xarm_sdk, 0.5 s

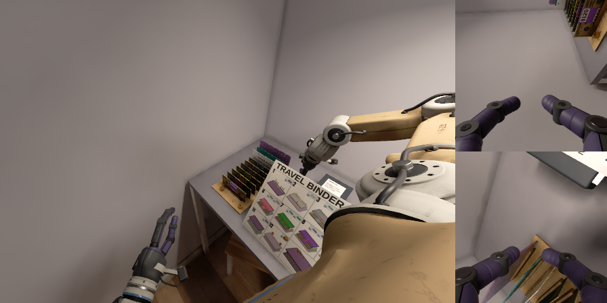R 282 -662 145, 31 -45 -84, -41 73 -55, 24, tips 0 -21 146, 0 20 146. L 369 -105 229, 66 -75 0, 0 0 -100, 23, tips 0 20 146, 0 -20 147. Base. Head -40 39. Camera 79 -59 667, 59 -50 -63, -65 -76 0
right.set_servo_cartesian([281.8, -662.4, 144.9, -146.7, 2.5, -149.0])
right.set_gripper_position(163)
right.move_thumb(0.0, -20.8, 146.4)
right.move_index(0.0, 19.9, 146.4)
left.set_servo_cartesian([369.1, -104.8, 229.5, -90.1, -0.2, -138.9])
left.set_gripper_position(157)
left.move_thumb(0.0, 20.2, 146.3)
left.move_index(0.0, -19.7, 146.8)
base.move(0.0, 0.0, 0.0)
head.move(-40.2, 39.0)

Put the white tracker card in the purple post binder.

right.set_servo_cartesian([415.9, -623.5, 137.8, -171.6, 24.7, -171.0])
right.set_gripper_position(165)
right.move_thumb(0.0, -20.9, 146.4)
right.move_index(0.0, 20.2, 146.5)
left.set_servo_cartesian([369.2, -104.9, 229.4, -90.1, -0.2, -138.9])
left.move_thumb(0.0, 20.4, 146.3)
left.move_index(0.0, -20.1, 146.9)
base.move(0.1, 0.0, 0.0)
head.move(-40.1, 39.0)
